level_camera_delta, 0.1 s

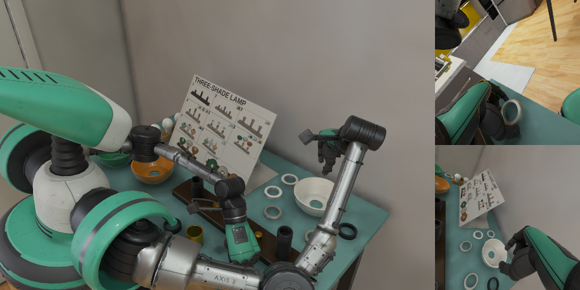R 257 552 705, 0 99 15, 0 -15 99, 15, tips 15 26 124, 15 68 126, 7 44 74, -10 40 66, -21 39 59. L 36 795 571, 0 100 0, -26 0 97, 37, tips 15 -9 124, 15 -79 126, 7 -44 67, -10 -41 59, -22 -41 54. Base. Camera 823, -1 57 82, 100 1 0

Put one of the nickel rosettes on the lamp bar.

R500500500500500500501t500500500i500500500m500500500r500501500l499500500 L501491503500497500486t500495500i500505500m500500501r500500500l500500500 B500500500
